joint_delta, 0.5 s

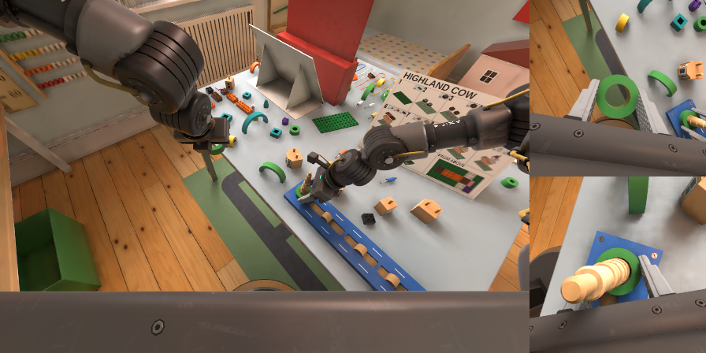R joints 91 37 -124 118 -30 -16 -89, 463 -134 40, 17 45 -88, 93 -36 0, 56. L joints 124 14 -119 129 -65 -14 21, 503 135 233, 49 0 -87, 0 -100 0, 49. Torso joints 675. Base. Head 0 55. Camera 122 0 620, 57 0 -82, 0 -100 0

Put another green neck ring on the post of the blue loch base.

R501500502503496498502490 L501500500501500500501490 B500500500 E500500
